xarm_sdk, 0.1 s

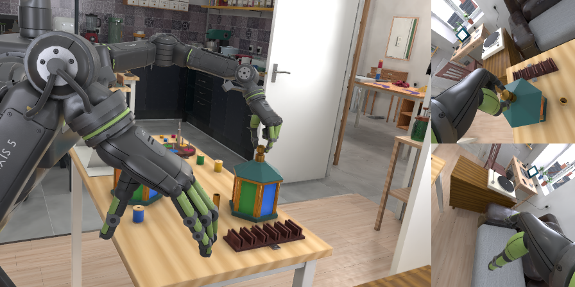R 331 -457 1102, 0 0 -100, 100 0 0, 96, tips 15 -12 123, 21 106 124, 4 106 125, -13 107 122, -28 104 102. L 579 253 1013, 0 -1 -100, -66 75 -1, 14, tips 15 -28 124, 16 -68 125, 7 -45 70, -10 -42 62, -22 -41 56. Base. Camera 360 -902 1356, 7 96 -29, 99 -4 10
right.set_servo_cartesian([331.3, -457.4, 1102.3, -179.8, 0.1, 90.0])
right.set_gripper_position(850)
right.move_thumb(14.9, -12.0, 123.1)
right.move_index(21.1, 105.6, 124.2)
right.move_middle(3.9, 106.3, 125.3)
right.move_ring(-12.5, 106.7, 121.6)
right.move_little(-28.1, 104.4, 102.2)
left.set_servo_cartesian([578.6, 252.8, 1012.9, -179.6, -0.5, -138.6])
left.set_gripper_position(121)
left.move_thumb(15.0, -27.7, 123.9)
left.move_index(15.7, -67.8, 124.9)
left.move_middle(6.6, -44.9, 70.1)
left.move_ring(-9.7, -41.9, 62.5)
left.move_little(-21.5, -40.8, 56.3)
base.move(0.0, 0.0, 0.0)

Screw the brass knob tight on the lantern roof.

right.set_servo_cartesian([331.3, -457.3, 1102.3, -179.8, 0.0, 90.0])
left.set_servo_cartesian([578.5, 252.7, 1012.9, -179.6, -0.5, -138.6])
left.set_gripper_position(0)
left.move_thumb(14.4, -41.5, 120.9)
left.move_index(17.2, -53.5, 121.8)
left.move_middle(6.5, -45.0, 69.7)
left.move_ring(-9.7, -41.9, 62.7)
left.move_little(-21.1, -40.9, 55.8)
base.move(0.0, 0.2, 0.0)
